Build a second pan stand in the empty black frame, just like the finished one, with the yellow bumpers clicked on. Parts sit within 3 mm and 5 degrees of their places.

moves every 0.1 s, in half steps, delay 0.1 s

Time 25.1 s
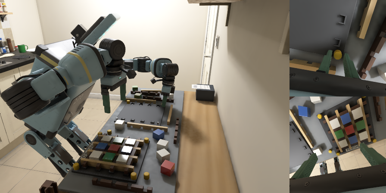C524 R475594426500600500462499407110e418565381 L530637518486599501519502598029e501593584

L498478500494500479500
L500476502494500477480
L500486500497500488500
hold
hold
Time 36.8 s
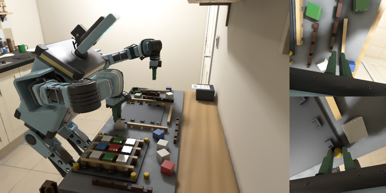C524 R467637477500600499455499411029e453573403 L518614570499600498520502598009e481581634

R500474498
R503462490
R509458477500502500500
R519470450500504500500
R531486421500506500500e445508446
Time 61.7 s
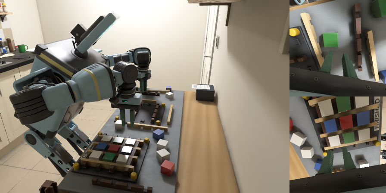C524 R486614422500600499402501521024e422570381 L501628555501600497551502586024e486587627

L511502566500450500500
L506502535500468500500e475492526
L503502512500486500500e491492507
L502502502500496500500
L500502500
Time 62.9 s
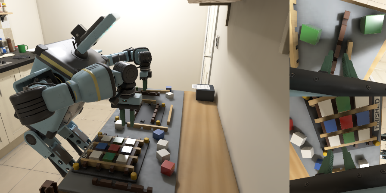C524 R486614422500600498402501521024e422571381 L503632568500600498520502598024e476588639

L500532500
L500520500
L500508500
hold
hold
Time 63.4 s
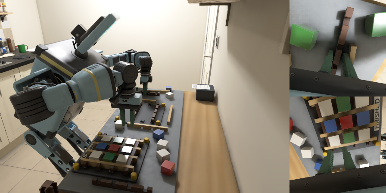C524 R486614422500600498402501521024e422571381 L503639568499600498520502598024e476591640

L500500500500500502476
hold
hold
hold
hold
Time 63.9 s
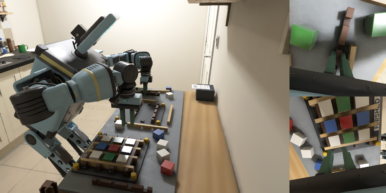C524 R486614422500600498402501521024e422571381 L503639568498600498520502598011e476591639

hold
L499486494500506500500
L494468485500516500500
L486452462500534500500
L476446439502552500500
L469456416502562500500e556472430
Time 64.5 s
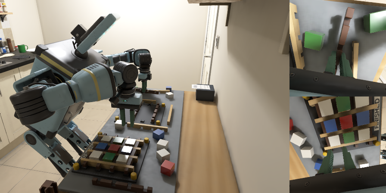C524 R486614422500600498402501521024e422571381 L500630560498600499543502590011e482588633

L462472401502564502500
L459486395500564502500
L461496393500564500500
L461500393500564500500
L459500393502564500500
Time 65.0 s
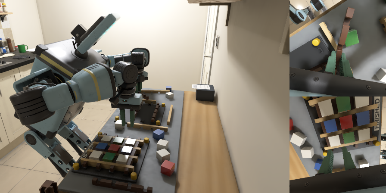C524 R486614422500600498402501521024e422571381 L491626535498600501583502555011e494585613

L459502393502564502500e527490380
L461506395500566502500
L466518406500564502500
L470528420500560500500
L481530448500544500500
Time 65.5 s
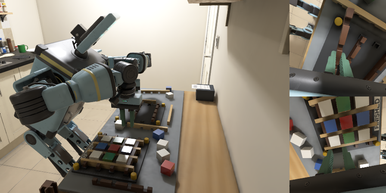C524 R486614422500600498402501521024e422570381 L481629507497600503600503498011e501585581

L491526473500526500500
L497516492
L500504498498504500500
hold
hold
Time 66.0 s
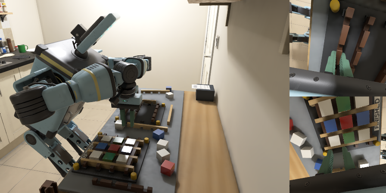C524 R486614422500600498402501521024e422570381 L479633502498600503598502480011e501588573

L500494500
L498490500498498500500
L498496500496498500500
L500506500496500500500
L500508500
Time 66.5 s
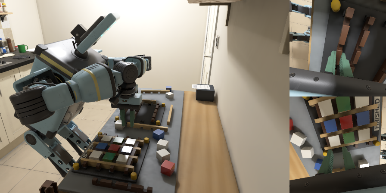C524 R486614422500600498402501521024e422570381 L479632502498600501598502481011e501587574

hold
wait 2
L500502500
L500504500
L500506500498500500500
L500508500
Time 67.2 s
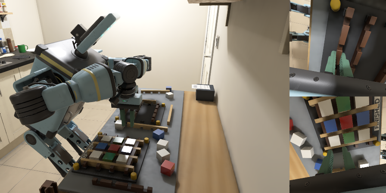C524 R486614422500600498402501521024e422570381 L479633502498600500598502481011e501588574

L500510500
L500510500
L500508500
L500508500
L500508500
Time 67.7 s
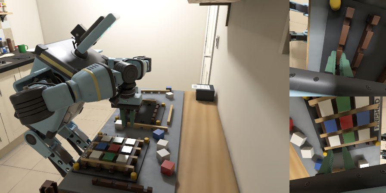C524 R486614422500600498402501521024e422570381 L479636502499600500598501481011e501590575

L500508500
L500506500
L500504500
hold
hold
R501502494500508500500 L500502500500500500513
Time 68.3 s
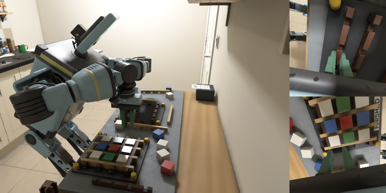C524 R486614422500600498402501521024e422570381 L479637502499600500598501481011e501591575

R499504486500518500500 L500500500
R498508466500536500500
R498514447500554500500 L500496500
R497520429500562500500 L502484504
R497522419500562500503 L504470515
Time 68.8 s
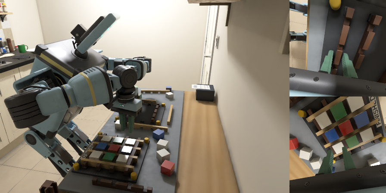C524 R485616413500600498413501550024e419572379 L479636502499600500598501481024e501591575

R495522415502564500500 L510454541
R495524417500564500500e469512489 L515446570e499466568
R497522417500564500500e475506493 L522454597
R497522417500564500500 L526466613e481472619
R497522417500564500500e483514494 L527474620502500502500e468470627
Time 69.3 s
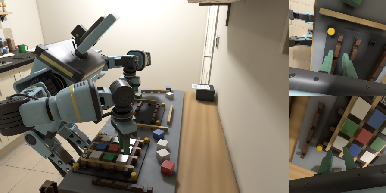C524 R484623388499600500462500593027e409576376 L484624522499600499598501481024e499583596

R497522417500562500500 L527474620e458476626
R496524425502562502500 L527478620
R497516437500558500500 L527474620
R498512460500544500500 L527478620
R498506478500528500500 L528478618
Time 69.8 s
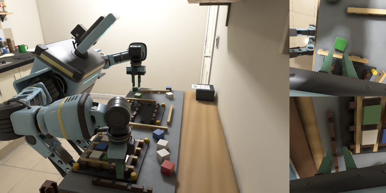C524 R483628371499600501512499599027e408579375 L490618551499600499598501480024e488581623

R501504492 L525480605502500502500
L521482589
R500502500500500500500 L514488558
L507494529
L503498510
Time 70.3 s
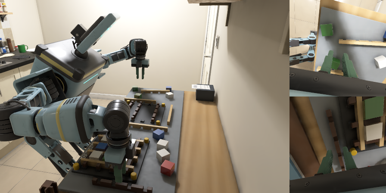C524 R483629369499600501521499598027e408580375 L495613575498600499598502480024e471584643

hold
hold
hold
R500516500498500500500
R500534500496500500500
R500544500
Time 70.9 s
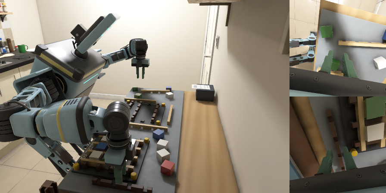C524 R483631370499600500520500598027e407580375 L495613575498600500598502480024e471584643

R500542500
R498532500
R500518500
R500508500
hold
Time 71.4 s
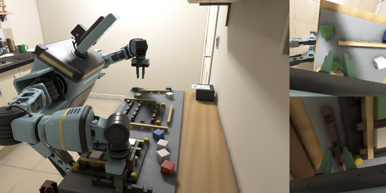C524 R483639369499600500520501598027e407583374 L495613575498600500598502480024e471584643

hold
R500500500500500500473
hold
hold
hold
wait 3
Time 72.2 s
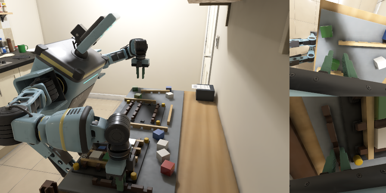C524 R483639369499600500520501598011e407583374 L495613575498600500598502480024e471584643

hold
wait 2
R500484502
R501468508500496500500
R503452526500484500500
R509446551500474500500e512474505
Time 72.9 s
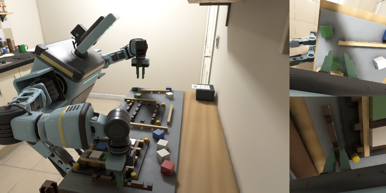C524 R483635371499600500518501598011e407582375 L495613575498600500598502480024e471584643

R515454584500466500500
R519470609500460500500
R519488621500458500500
R521496625500458500500
R521500625500458500500e554482520
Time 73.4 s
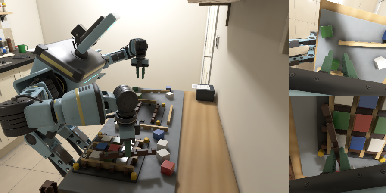C524 R488626397500600499483501599011e413577376 L495613575498600500598502480024e471584643

R523500625502458500500e564478527
R523500625502460500500
R521500625500460500500
R521500625500458500500
R523500625500458500500e577482552
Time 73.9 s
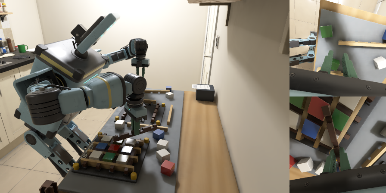C524 R494626430500600498447502585011e430573384 L495613575498600500598502480024e471584643

R523500625500460500500e578484561 Le500492502
R523498625500460498500e575486566
R521500623502458498500e575492574
R521500623502458500500e570492580
R523502625500458500500
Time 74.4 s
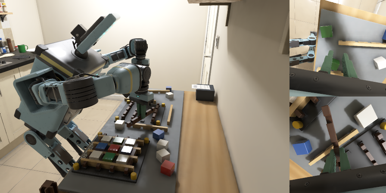C524 R499626464501600498419502558011e451569402 L495613575498600500598502480024e471583643

R521504623500458500500
R518516611500460498500
R516528592500464498500
R512532560502472500500
R507526531502484500500
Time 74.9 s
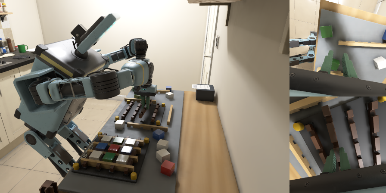C524 R505631494501600498403501523011e468572427 L495613575498600500598502480024e471583643

R503514508500492498500
R500504502
R498500500500500500500
hold
hold
R500502500500500502500
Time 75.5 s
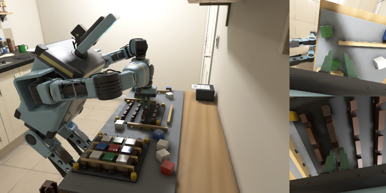C524 R505633495502600498402502520011e468573428 L495613575498600500598502480024e471583643

R500506500
R500508500500502502500
R500508500
R500508500
R500510500
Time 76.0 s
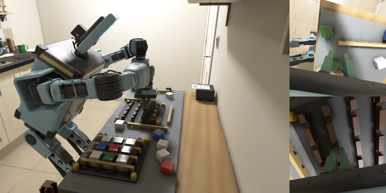C524 R505635495500600498402501521011e468574429 L495613575498600500598502480024e471583643

R500510500
R500508500
R500508500
R500508500
hold
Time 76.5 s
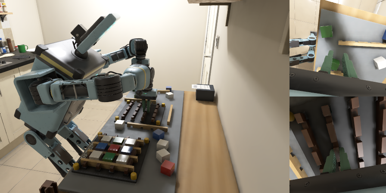C524 R505637496500600498402501521011e469576429 L495613575498600500598502480024e471583643

R500504500
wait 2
R500502500500500500513
R500498500
R500484500e498486502
R500470500e496476502
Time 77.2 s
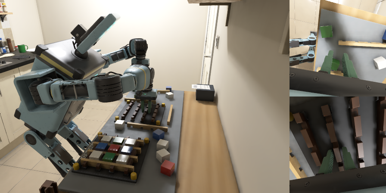C524 R505637496500600498402501521024e469576429 L495613575498600500598502480024e471583643

R500460500
R504460500
R520474502 L500502500
R542488506500500500507
R575498510
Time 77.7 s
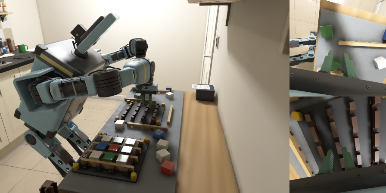C524 R506629496500600498402501521024e468570430 L495613575498600500598502480024e471583643

R601500515500500500503
R601502515
R587502513
R579502510500498498500
R563500509
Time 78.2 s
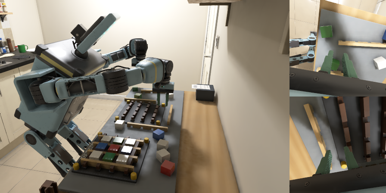C524 R529628499500600498402500521032e473575448 L495613575498600500598502480024e471583643

R544502507
R522502502
R508502501
R502502500
hold
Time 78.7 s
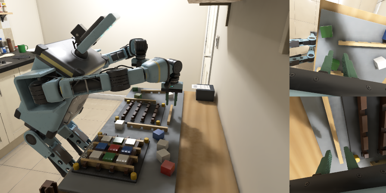C524 R539628501500600498402501520032e474578461 L495613575498600500598502480024e471583643

hold
hold
R498502486
R493506471
R492514461
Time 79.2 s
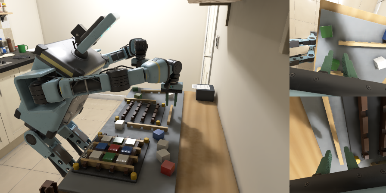C524 R539629499501600498402501520032e474578459 L495613575498600500598502480024e471583643

R492520461
R493524469
R496528481
R497530492
R498528498
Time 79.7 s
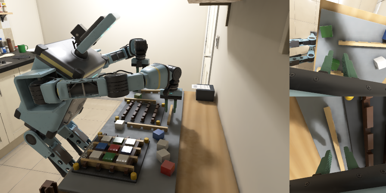C524 R537635491500600498402501520032e474579448 L495613575498600500598502480024e471583643

R500522500
R500516500
hold
R500502500
R500500500500500500468
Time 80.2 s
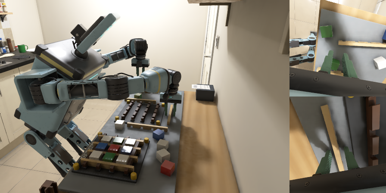C524 R537640491500600498402501520032e474582448 L495613575498600500598502480024e471583643

hold
hold
hold
hold
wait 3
R498484500500494500500
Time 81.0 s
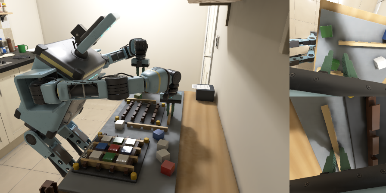C524 R537640491500600498402501520011e474582448 L495613575498600500598502480024e471583643

R492468499500484500500
R476452499500466500500
R460446498500450500500
R448452498500440500500
R440470500500436500500e483472450
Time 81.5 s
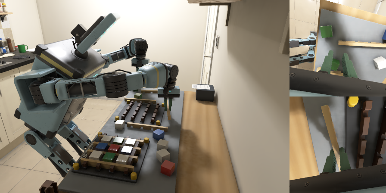C524 R532631491501600498400501497011e472577442 L495613575498600500598502480024e471583643

R436486501500434500500
R436494501500434500500
R436498499500436500500
R436500499500436502500
R436502499500436502500
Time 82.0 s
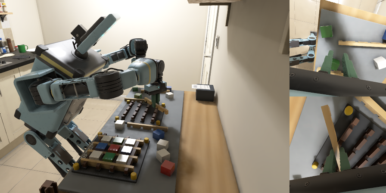C524 R516626491502600499420501440011e468573429 L495613575498600500598502480024e471583643

R438502501502436500500
R443506502502436500500
R452512501500440500500
R468516501500456500500
R484516500500474500500
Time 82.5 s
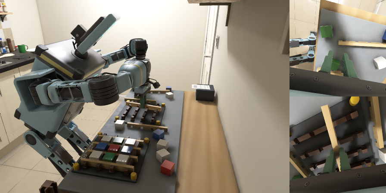C524 R500628491502600501467501405011e465575421 L495613575498600500598502480024e471583643

R496510500500488502500
Re500494502
R500500500500500500500
hold
hold
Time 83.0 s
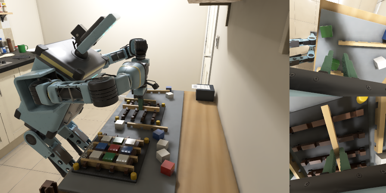C524 R498630491501600501480501402011e465575420 L495613575498600500598502480024e471583643

R500502500498500502500
R500506500496500502500
R500508500
R500510500
R498510500
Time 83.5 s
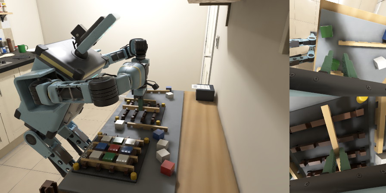C524 R498631491501600499480499402011e466576421 L495613575498600500598502480024e471583643

R500510500
R500510500
R500510500
R500510500
R500508500
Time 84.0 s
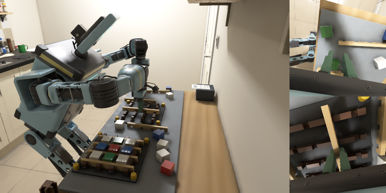C524 R498634491501600499480499402011e466577421 L495613575498600500598502480024e471583643

R500508500
R500510500
R500510500
R500510500
R500510502
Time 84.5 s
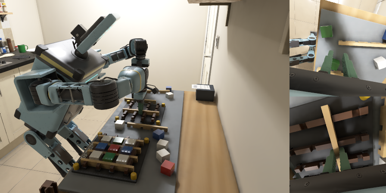C524 R498636491501600499480499402011e466579421 L495613575498600500598502480024e471583643

R500510502
R500506500
hold
hold
R500502500500500500513 L503500510
R500500500 L507500529
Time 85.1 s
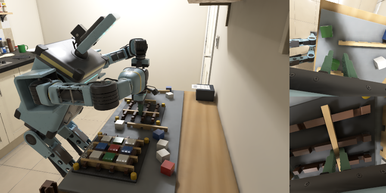C524 R498638491501600499480499402011e466580421 L495613575498600500598502480024e471583643

L517500570
R500496500 L525500607
R500484500 L529500626
R500470500 L527500622
R500460500 L519500586
